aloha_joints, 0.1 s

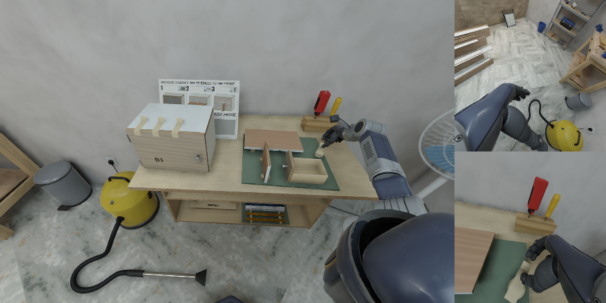R joints 73 66 -55 46 60 -51 12, 540 -677 75, 29 17 -94, 69 -72 9, 33, tips 15 23 124, 23 71 125, 7 72 125, -10 40 62, -22 40 57. L joints 100 82 -51 136 65 -115 153, 328 434 289, 78 5 -62, 37 -84 39, 96, tips 15 12 123, 21 -106 124, 4 -106 125, -13 -107 122, -28 -104 102. Torso joints 581. Base. Head -20 43. Camera 110 -29 598, 69 -25 -68, -34 -94 0
[1.751, 1.425, -0.886, 2.366, 1.139, -2.013, 2.672, 1.00, 0.015, 0.012, 0.123, 0.021, -0.106, 0.124, 0.004, -0.106, 0.125, -0.013, -0.107, 0.122, -0.028, -0.104, 0.102, 1.275, 1.145, -0.958, 0.799, 1.041, -0.882, 0.202, 0.35, 0.015, 0.023, 0.124, 0.023, 0.071, 0.125, 0.007, 0.072, 0.125, -0.010, 0.040, 0.062, -0.022, 0.040, 0.057, 0.581, 0.000, 0.000, 0.000, -0.349, 0.749]

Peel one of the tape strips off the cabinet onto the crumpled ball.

[1.749, 1.425, -0.888, 2.365, 1.137, -2.012, 2.673, 1.00, 0.015, 0.012, 0.123, 0.021, -0.106, 0.124, 0.004, -0.106, 0.125, -0.013, -0.107, 0.122, -0.028, -0.104, 0.102, 1.355, 1.054, -1.012, 0.998, 0.859, -0.774, 0.309, 0.38, 0.015, 0.021, 0.124, 0.023, 0.072, 0.125, 0.006, 0.073, 0.125, -0.010, 0.041, 0.063, -0.022, 0.040, 0.057, 0.581, 0.000, 0.000, 0.000, -0.349, 0.749]
